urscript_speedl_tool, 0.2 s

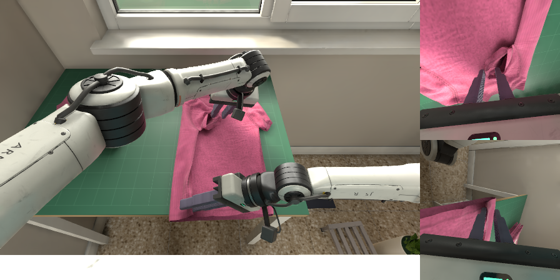R -54 503 147, -82 57 0, -57 -82 0, 20. L 31 498 457, -24 91 33, -97 -23 -9, 26. Base. Head 0 55. Camera 1295, 0 82 57, 100 0 0

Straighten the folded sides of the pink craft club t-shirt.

speedl(in_tool([0.000, -0.003, -0.010, 0.00, 0.00, 0.00]), a=5) # right
rq_move(216) # right
speedl(in_tool([-0.001, -0.005, -0.004, 0.00, 0.00, 0.00]), a=5) # left
rq_move(202) # left
set_base([0.000, 0.000, 0.00])
set_head([0.00, 0.00])
